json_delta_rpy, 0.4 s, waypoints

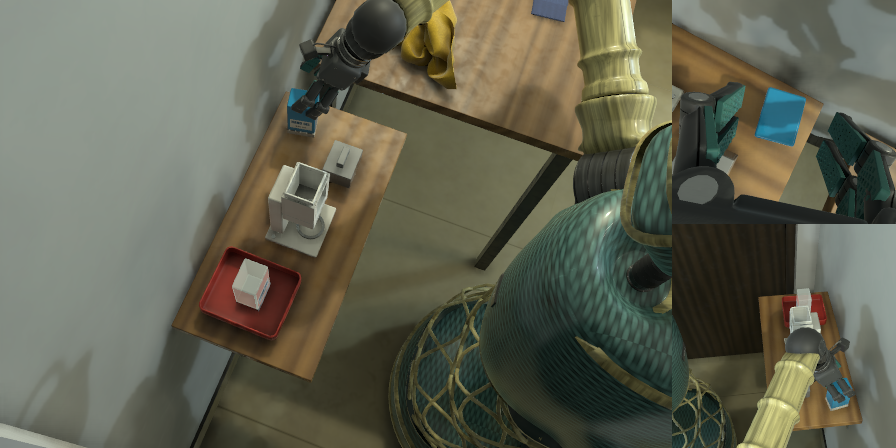R 648 -214 133, 45 10 -89, 20 -98 0, 80. Camera 402 462 1193, 9 -38 -92, -93 -35 5

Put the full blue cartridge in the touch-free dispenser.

{"arm": {"position": {"x": 5.8, "y": 2.6, "z": -7.6}, "rotation": {"roll": -0.1, "pitch": 0.0, "yaw": -0.5}, "grip": 0.59}}
